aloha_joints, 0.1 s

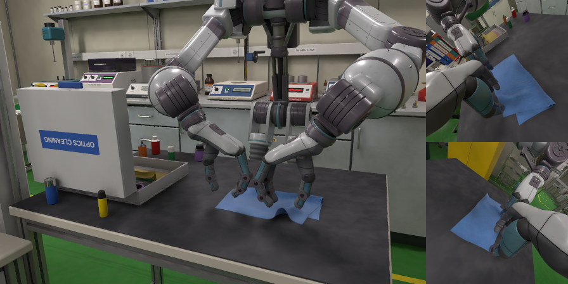R joints 64 11 -54 59 77 -70 -60, 769 71 59, 1 0 -100, 0 100 0, 40, tips 21 29 153, 30 87 155, 5 91 155. L joints 71 35 -70 58 106 -69 -81, 774 224 50, 1 0 -100, 1 100 0, 42, tips 21 -28 153, 30 -88 154, 5 -92 154. Torso joints 552. Base. Camera 1510 387 377, -88 -41 -25, -42 91 -3
[1.238, 0.615, -1.227, 1.010, 1.850, -1.196, -1.411, 0.35, 0.021, -0.028, 0.153, 0.030, -0.088, 0.154, 0.005, -0.092, 0.154, 1.118, 0.196, -0.938, 1.024, 1.339, -1.228, -1.052, 0.34, 0.021, 0.029, 0.153, 0.030, 0.087, 0.155, 0.005, 0.091, 0.155, 0.552, 0.000, 0.000, 0.000]

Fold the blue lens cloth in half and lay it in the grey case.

[1.229, 0.607, -1.225, 0.998, 1.845, -1.190, -1.421, 0.35, 0.021, -0.028, 0.153, 0.030, -0.088, 0.154, 0.005, -0.092, 0.154, 1.118, 0.196, -0.938, 1.019, 1.339, -1.228, -1.055, 0.33, 0.021, 0.029, 0.153, 0.030, 0.087, 0.155, 0.006, 0.088, 0.155, 0.552, 0.000, 0.000, 0.000]
